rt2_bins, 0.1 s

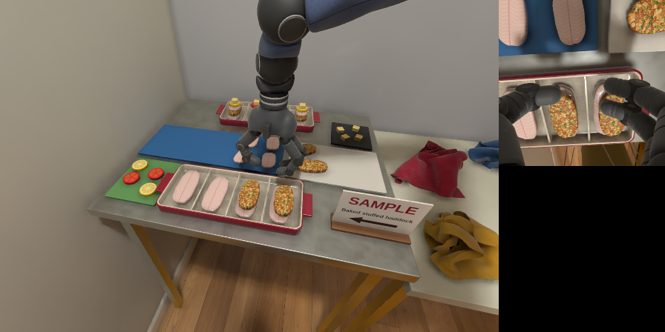R 588 -76 71, -1 0 -100, -37 -93 0, 49, tips 0 -36 159, 15 35 161, -15 35 161. Base. Head -2 41. Camera 139 -8 475, 75 -3 -66, -4 -100 0

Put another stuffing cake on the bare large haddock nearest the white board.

0 140 117 127 128 128 109 173 128 128 128 128 128 128 128 128 128 128 128 128 128 128
